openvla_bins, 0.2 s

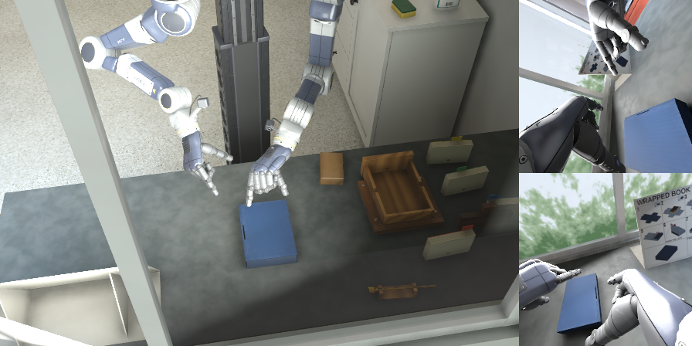R -102 5 1511, 72 56 42, -31 79 -52, 72, tips 15 -12 123, 16 105 124, 6 44 75, -10 40 66, -21 39 60. L 20 63 1474, 9 96 25, 83 -22 52, 72, tips 15 12 123, 15 -106 124, 7 -44 74, -10 -40 66, -21 -39 60. Base. Camera 1285, -3 -67 -74

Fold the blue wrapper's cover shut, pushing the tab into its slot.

done
